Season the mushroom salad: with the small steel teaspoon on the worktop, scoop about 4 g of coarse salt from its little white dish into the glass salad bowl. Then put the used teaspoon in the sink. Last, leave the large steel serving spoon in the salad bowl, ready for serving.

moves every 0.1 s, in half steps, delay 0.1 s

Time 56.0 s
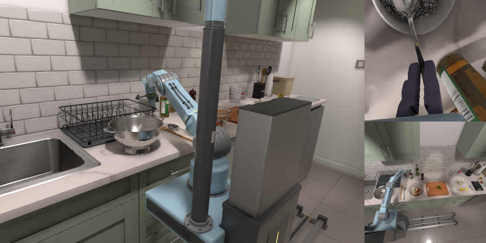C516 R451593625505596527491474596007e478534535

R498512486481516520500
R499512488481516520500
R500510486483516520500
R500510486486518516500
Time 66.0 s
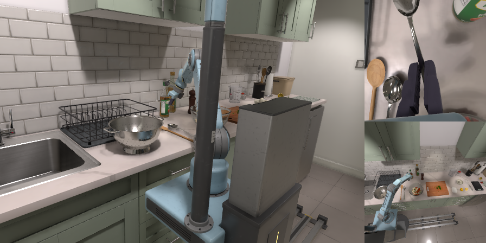C516 R481576611457589516538502592007e515505527

R594486471502504498500e553468466
R598494470502504498500
R601496468502506498500
R603496468502506498500
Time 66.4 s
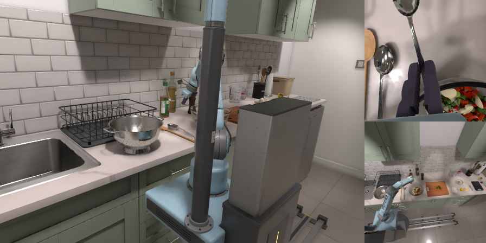C516 R502573604459589519542500591007e526497520

R603498468502506498500
R603498468502506498500
R603498468502506498500
R603498468502506498500
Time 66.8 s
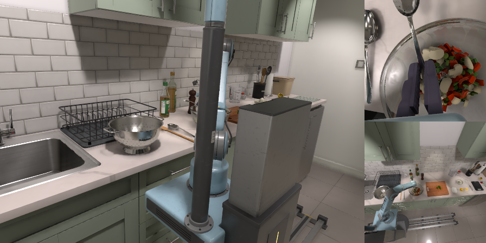C516 R524572597461589523546497589007e534493513

R601498468502506498500
R599496468502506498500
R592496469500506496500
R582496474499506490500e525494481
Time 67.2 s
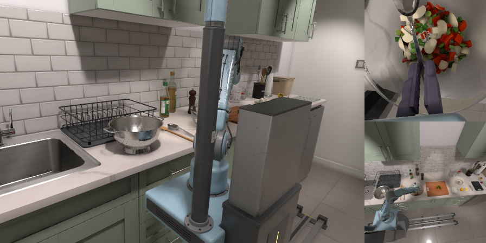C516 R546572590463589527550495586007e542490507

R559492481498504484500
R540488489497502477500
R517486494496502469500
R504486497496502465500
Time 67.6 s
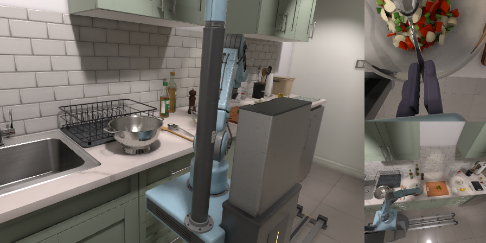C516 R558570587477594526551489585007e544489504

R498484500498502464500
R496486500500502464500
R494486499502502464500
R492486499505500462500
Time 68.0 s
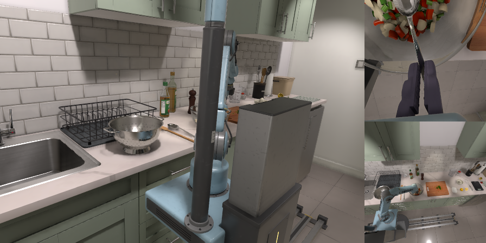C516 R558567586503597525547476585007e535486502

R490490499505500462500
R490490499506502465500
R490492499506500465500
R488492499505500462500
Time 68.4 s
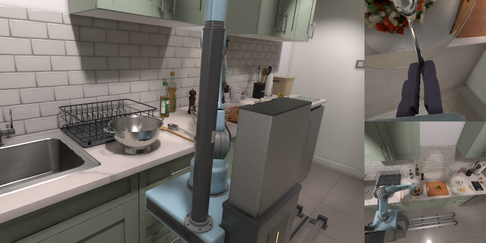C516 R556564586529591529539461583007e525484499

R486492498505502462500
R484494498507502463500
R484494498506500465500
R484492498504500464500
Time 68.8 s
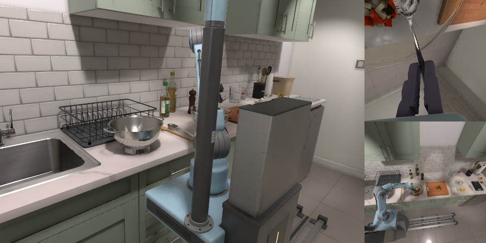C516 R553563586553578533526448581007e513484498

R482490496505500462500
R482490498507502463500
R480492498507502463500e443518507
R480492498504500464500e445520507
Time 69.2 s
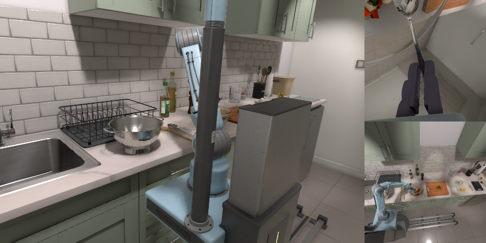C516 R549561585573559536510439579007e500487498

R484492496504500468500
R484494498505500472500
R488498499504500480500
R492498499502500486500
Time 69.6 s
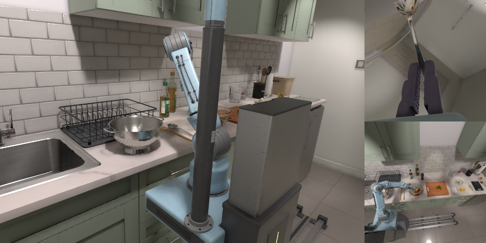C516 R546559584584539538496436577007e489492500

hold
hold
hold
hold
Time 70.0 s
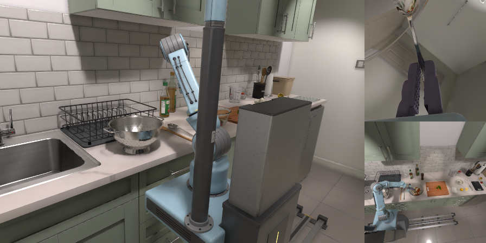C516 R545559584585536538493436576007e485493500

hold
hold
hold
hold
hold
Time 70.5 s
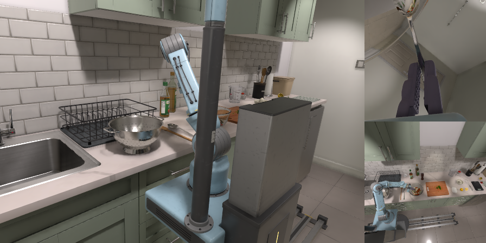C516 R545559584585536538493436576007e485493500

hold
R489488495497498508500
R475476487492494517500
R464468478489492525500
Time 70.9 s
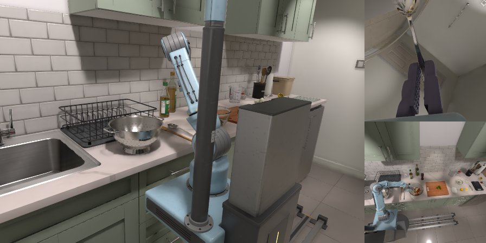C516 R543557584583540538495437578007e487492499

R455464474486490529500
R443468469486490531500
R434478464486490531500
R419492458486490531500
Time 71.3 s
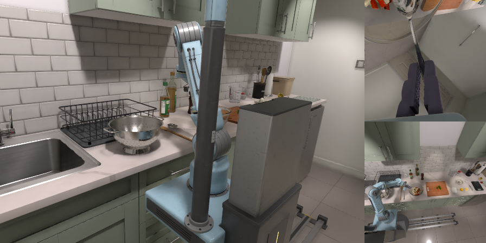C516 R532550577570560539502445583007e498482486

R407502450486490529500
R404510446486490529500
R400514443484490528500
R400514441484492528500
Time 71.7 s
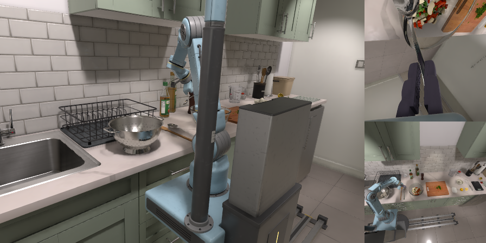C516 R513551566552577537506454589007e505478476

R398514441486492529500
R398514443487490527500
R398514443487490527500
R396514443487492527500
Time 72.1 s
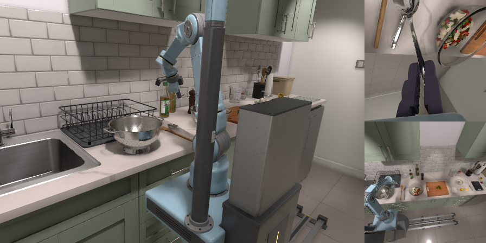C516 R490553554532590531507465593007e508476471

R400512441489492525500
R398512441489494523500
R398512441490494519500
R400510443492494517500
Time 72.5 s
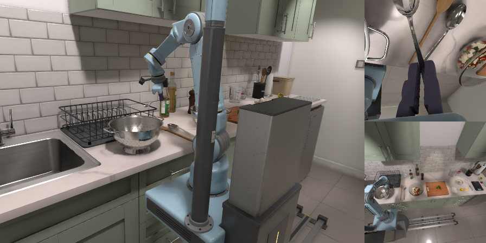C516 R468556541514596524508474596007e508476468

R402510444492496515500
R400508443492496515500
R400510443494494515500
R400508441494494515500
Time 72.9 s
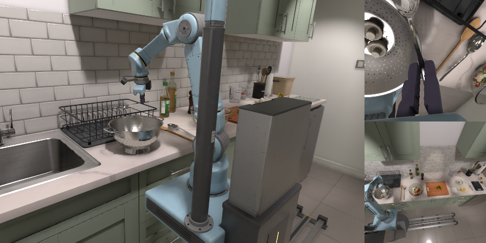C516 R447558528502598519507481598007e503477468

R402508444492496515500
R400508443492496515500
R400508443494494515500
R402506444494494515500
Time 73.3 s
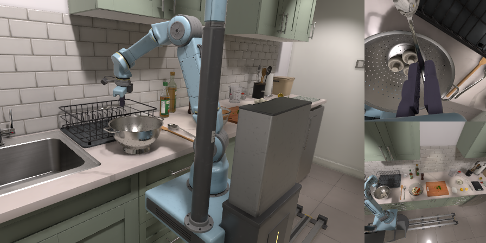C516 R425559516491599514505486599007e495479467

R400508443492496515500
R402508444492496515500
R402508444494494515500
R402506444494494515500
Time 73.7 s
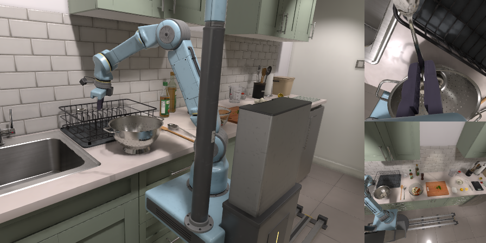C516 R404561503480598508502492600007e485482467

R402506444494496515500
R400506443494496515500
R402508444492494513500
R408518448494494513500
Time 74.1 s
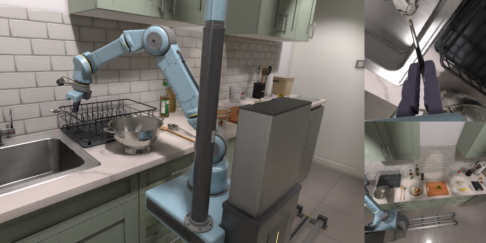C516 R382562490469595503499497600007e474488466

R413532455497496512500
R421548458497498508500
R428566465497498506500
R439580474
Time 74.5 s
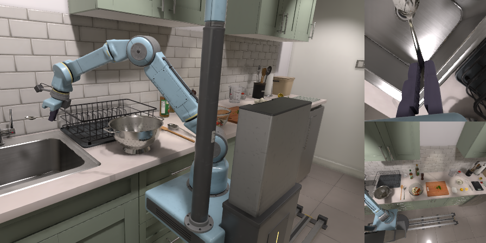C516 R364570480463593499497500600007e461497464

R446590481
R455598486e445560503
R465604492e451560508
R474606501e455558509
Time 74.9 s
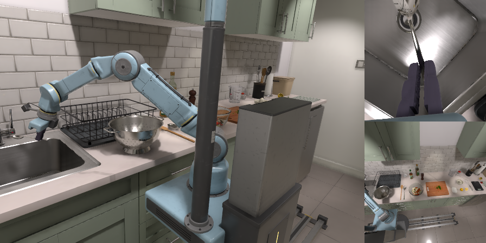C516 R352591475462593498497501600007e447509464

R480608502e457560507
R482610502e459564507
R480610500e459570509
R480606500e461574507
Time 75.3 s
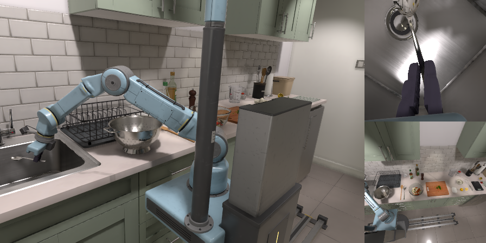C516 R348615475462593498497501600007e438523465

R482604500e465576506
R484594500e469572504
R484582500e475566505
R488566499e481556504
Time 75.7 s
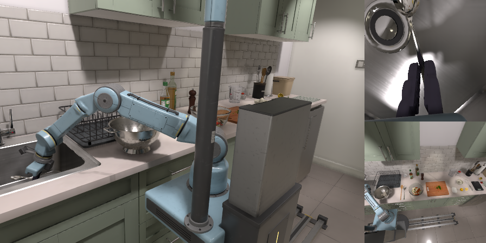C516 R344636475462593498497500600007e430540466

R492550499e488542503
R496534500
R496524501
R498514500
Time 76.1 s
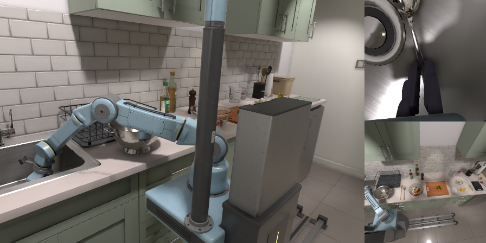C516 R342647475462592498497500600007e427550467

R500506500
hold
hold
R500504502500500500519
hold
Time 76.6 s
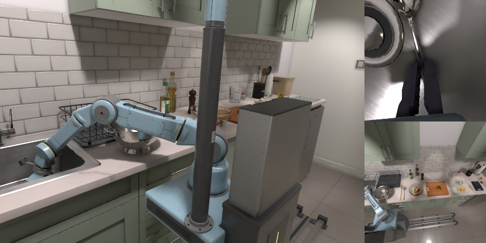C516 R342647475462592498497500600007e426551467

R500504504
R499504506
R499502506
R501496506
